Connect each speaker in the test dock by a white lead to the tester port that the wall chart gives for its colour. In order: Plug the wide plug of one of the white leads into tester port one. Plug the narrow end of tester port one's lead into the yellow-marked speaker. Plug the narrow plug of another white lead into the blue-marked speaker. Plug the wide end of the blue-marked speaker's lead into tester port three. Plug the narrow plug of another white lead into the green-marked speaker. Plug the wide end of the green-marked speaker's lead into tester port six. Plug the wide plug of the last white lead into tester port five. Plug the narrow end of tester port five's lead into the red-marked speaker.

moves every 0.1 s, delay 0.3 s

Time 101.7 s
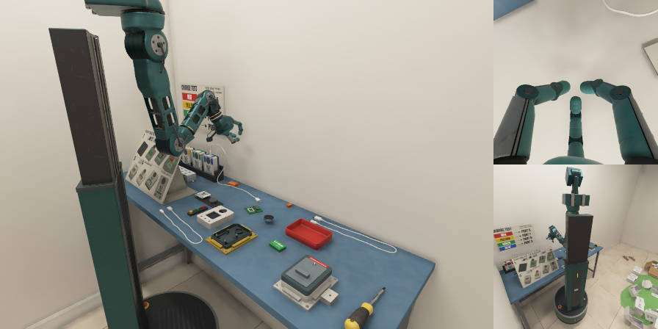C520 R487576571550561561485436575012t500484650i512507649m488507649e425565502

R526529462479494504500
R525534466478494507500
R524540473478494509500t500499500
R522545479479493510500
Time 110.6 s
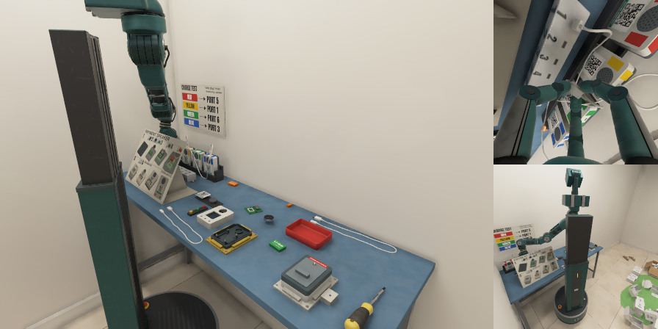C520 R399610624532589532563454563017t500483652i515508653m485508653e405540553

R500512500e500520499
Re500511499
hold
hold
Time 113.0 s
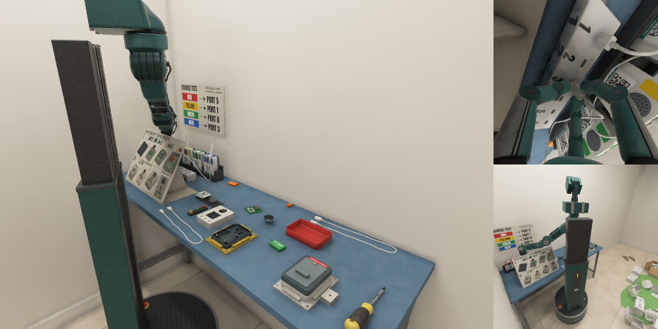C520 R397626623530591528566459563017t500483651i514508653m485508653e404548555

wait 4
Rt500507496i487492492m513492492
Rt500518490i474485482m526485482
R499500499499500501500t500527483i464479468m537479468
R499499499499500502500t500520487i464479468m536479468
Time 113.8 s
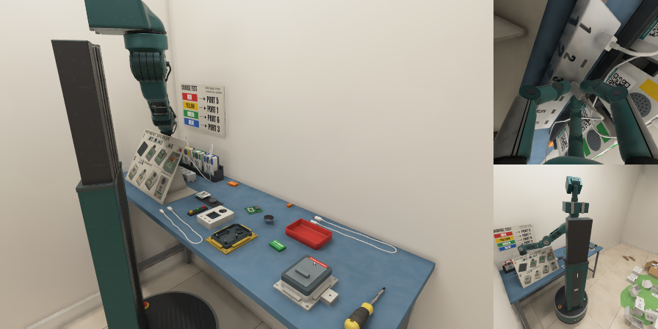C520 R397626623530591528566459563017t500483651i514508653m485508653e404548555

R498499498499500502500t500508494i464479467m536479467
R498500497t500506496m537479467
R497500497
R497500497m537479467
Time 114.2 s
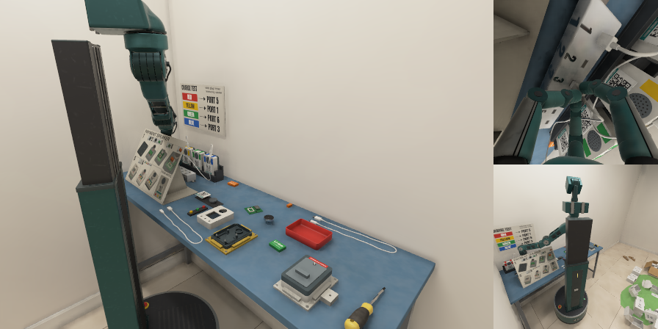C520 R397626623529592528566460564004t500501642i513507651m487508651e404548556

Rm537479467
Rm537480467
Ri463480467
Ri463480467m537480467
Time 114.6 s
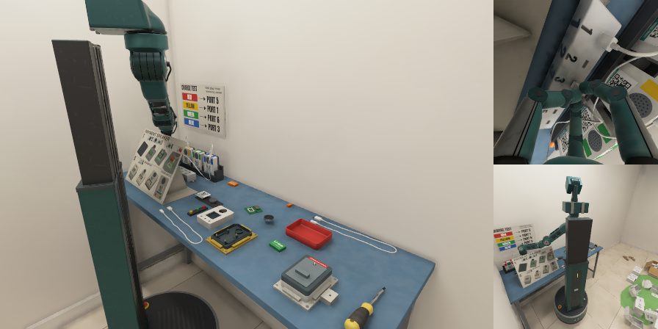C520 R397626622528592528566461564003t500501642i513507651m487508651e405549555

R498502498i463480466m537480466
R498504498i463480466m537480466
R498506497t500505496i463480466m537480466
R498507497i463481466m538480466
R498509497t500505497i463481466m538480466
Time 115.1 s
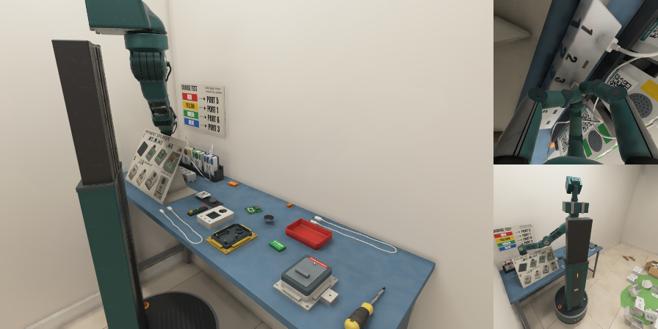C520 R397626622528592528566460563003t500501642i513507651m487508651e404549555

R498510497i463481467m538480467
R498510497i463481467m537481467
R498508497i463481467m538481467
Rt500504498i463481467m538481467
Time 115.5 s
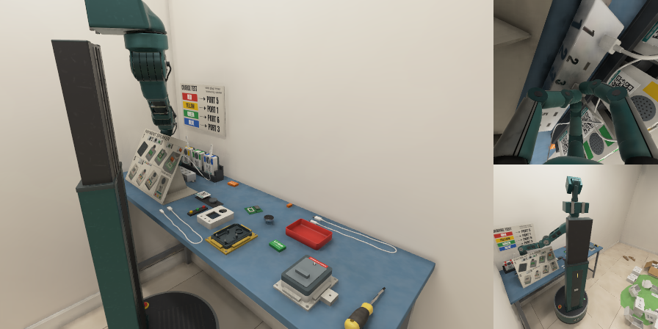C520 R396628622528592528566460563003t500501641i512507651m487508651e404547556

R498506497i463481467m538481467
R498503498i463482467m538481467
R499499498i463482467m538481467
R499498498i462482467m538481467
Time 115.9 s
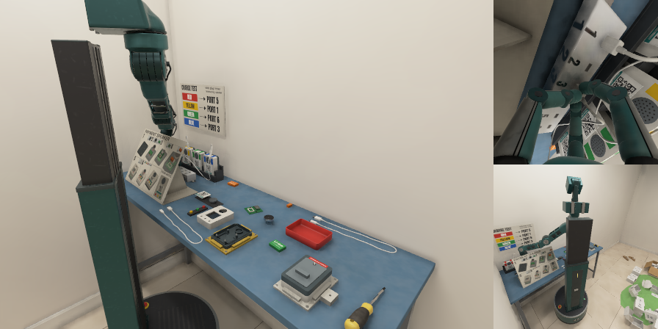C520 R396628622529592528566460563004t500501642i512507651m487508651e404547556

R499497499i462482466m538481465
Ri462482466m539481465
Ri462482466m539481465
Ri463482467m539482465
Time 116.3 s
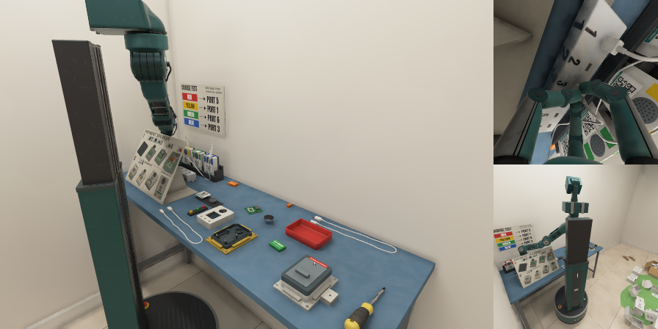C520 R396628622528592527566461564003t500501642i512507651m487508651e404548555

Ri462483467m539482465
Rt500503498i470486477m531485476
Rt500501499i488495494m512494494
Rt500499500i501500500m499500500
Rt500499500
Rt500498500i501500499m499501499
Rt500497500i501500499m499500499
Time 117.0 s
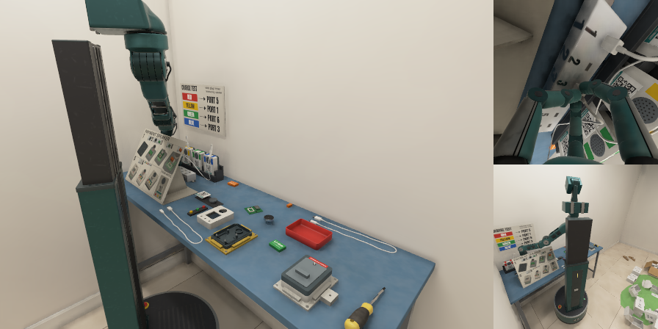C520 R396628622528592527566461564004t500500642i513508651m487508652e404548555

hold
R500500500
hold
hold
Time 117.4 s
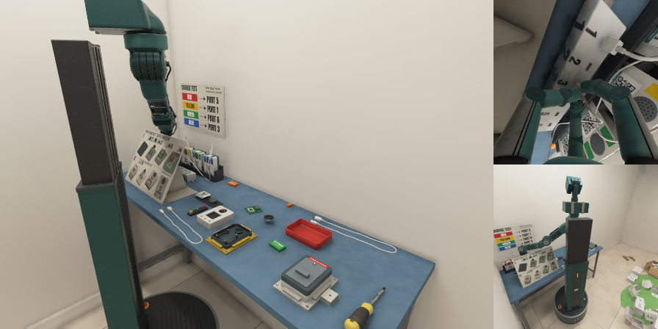C520 R396627622528592527566461564009t500498643i515509651m484509652e404548555

R500489500499500500500
R501476502499500501500
R501465506499503501500
R501458509498507500500t500492505i501501500m499500500
R499451513500511500500t500488508i502501501m499501501
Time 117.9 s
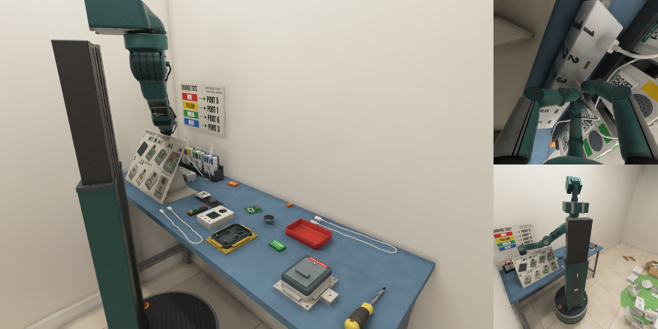C520 R396624622528592527566462564010t500496643i516509651m484509652e404548555

R499447516501514499500t500485508i504502501m496502501
R501445516503516499500t500488505i504502501
R503443515504518500500
R508444512506520501500t500496501
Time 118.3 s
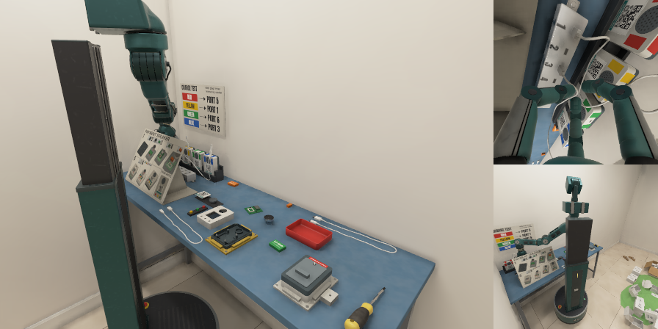C520 R396605626530593523574462556018t500487649i517510652m483510652e405545557

R512445510508521502500
R518449507511522505500
R524452505512524507500t500502500i498499500m503499500
R530460500513523508500t500504500i496498500m504497500
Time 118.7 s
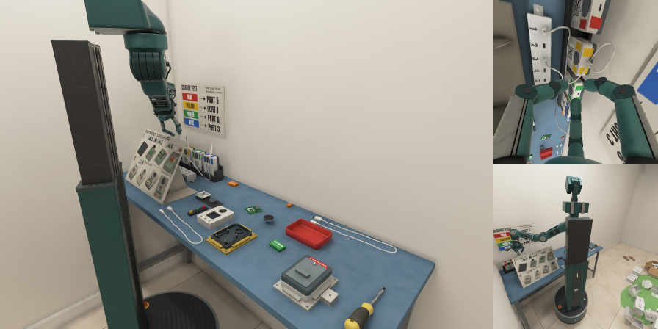C520 R398581632535591520586460531029t500478652i520512652m480512653e404538562

R535465496514522509500t500504500
R541471490515522510500t500503499i495497498m505497498
R545475485515521511500t500511495i485492492m515491492
R548479478515519510500t500502500i497498499m503498499
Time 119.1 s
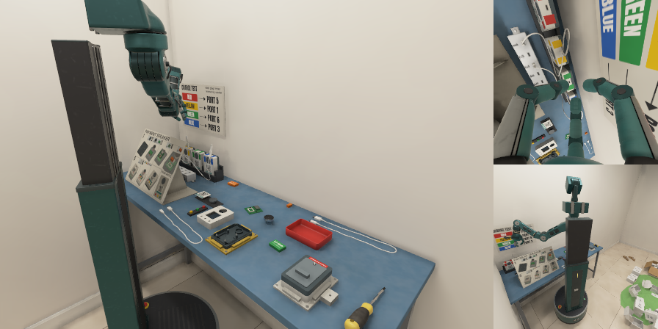C520 R409562634533591526594468493024t500480652i518510652m483510653e410539563

R549483474515516508500t500506497i492496496m508495496
R549488470514515507500t500495503i507504504m492504504
R548491467512513506500
R546494464510512504500t500495503i507504504
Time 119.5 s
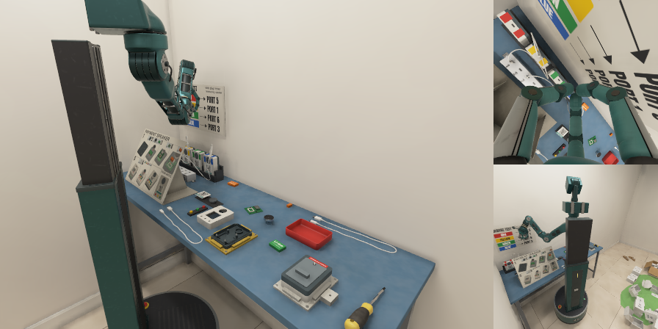C520 R428551627528588537591488460006t500487650i509505649m491505649e422547557

R544497462509511502500
R543500460508510501500
R542503459506509500500
R540506458505509499500
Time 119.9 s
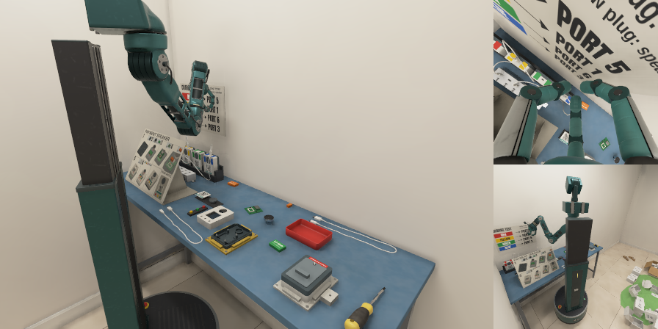C520 R448547612529583548582504443017t500483652i515509652m485508652e435557546

R539508458503509499500
R538510458501508498500
R537512458500508497500
R536516458499508497500
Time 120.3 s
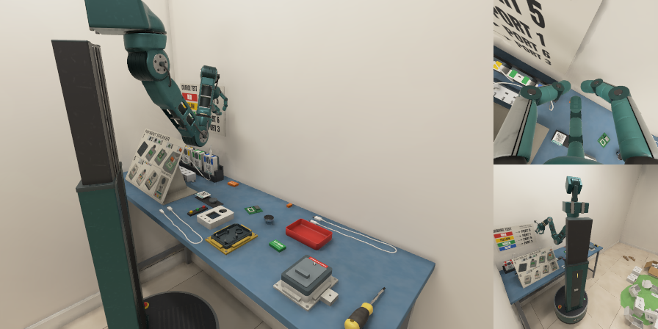C520 R466549595535578551574511433018t500482653i515509652m485509652e443565532

R536519458497508498500
R535521459496507499500
R534523460495506499500
R533526460494506500500
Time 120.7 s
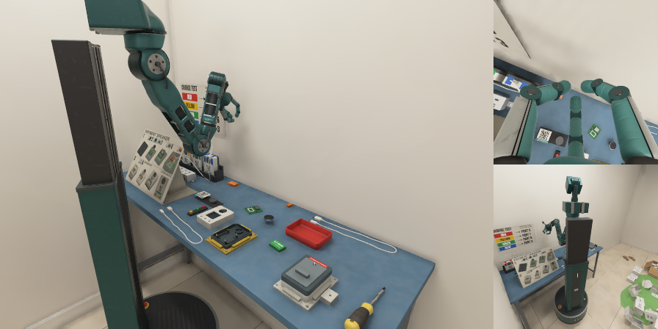C520 R482555576544577547566508425019t500482653i515509652m485509652e447570518

R532529460494505500500
R529531461494505501500
R526533461494504502500
R524536461494503503500
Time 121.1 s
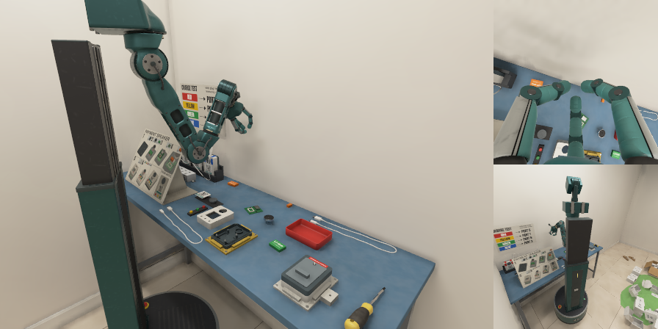C520 R497565559548580537559503419019t500482653i515509652m485509652e447574506

R521538462494503504500
R517539463495503504500
R514539464495502504500
R510538467496501505500
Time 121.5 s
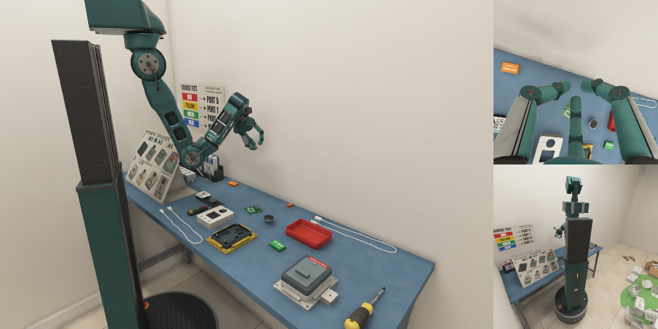C520 R508580542546584529555498417019t500482653i515509652m485509652e445576498

R507533472497501505500
R503520484
R501507495
R500500500499500500500
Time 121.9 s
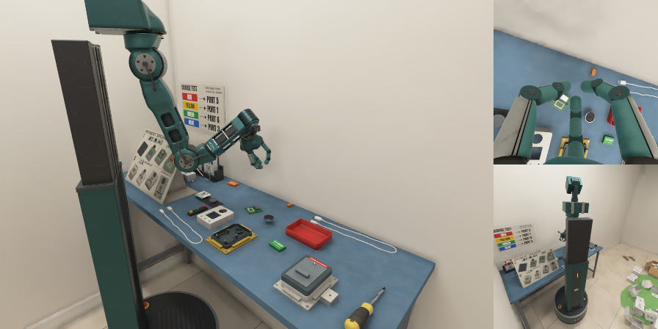C520 R513596527541589523553497416019t500482653i515509652m485509652e442577493

hold
hold
R500500500 B499500499
B495500493
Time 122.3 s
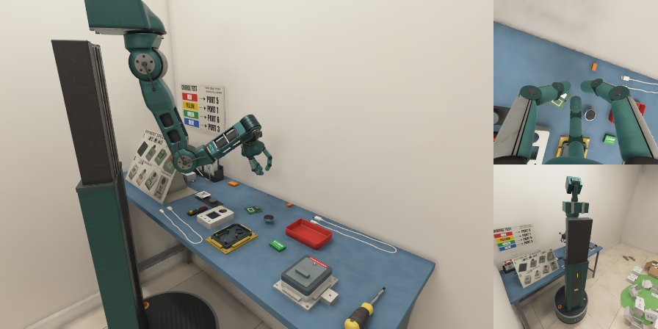C520 R514600524539589521553497415019t500482653i515509652m485509652e442577491

B486500480
B476501462
R497498498 B466502444
B458503431
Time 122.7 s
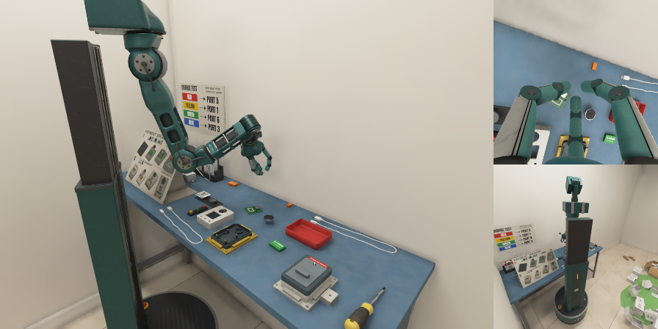C520 R513600523539590521553497415019t500482653i515509652m485509652e441577491

B452504423
R498499499 B448505418
B445506416
B445506418
